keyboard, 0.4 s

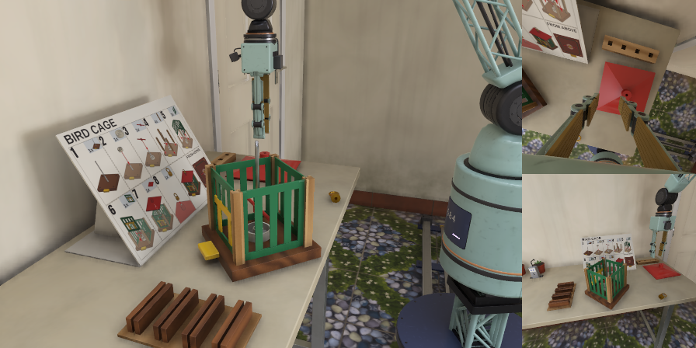R -3 315 1166, 0 100 -1, 22 1 98, 52. Base. Camera 475, 0 37 93, 100 1 0

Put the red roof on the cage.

> d9 f41 w50 q7
